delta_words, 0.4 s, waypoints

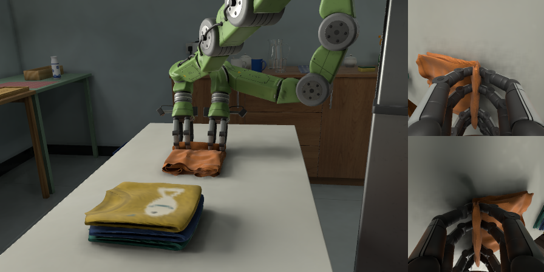R 29 394 1080, -11 89 -45, -12 -46 -88, 3, tips 19 -9 145, 18 10 145, -18 11 145, -18 -8 144. L -80 393 1096, -1 90 -44, 12 44 89, 4, tips 18 10 145, 18 -10 145, -18 -10 145, -18 8 144. Base. Camera 413, -1 31 95, 100 3 0

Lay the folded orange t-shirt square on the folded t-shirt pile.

R left 6 up 148 near 45 tipaway 14 tipright 2 close 3t500523486i500466479m500466478r500532480 L left 7 up 147 near 46 tipaway 13 tipright 2 close 4t500476486i500534478m500534478r500468479 B500500500
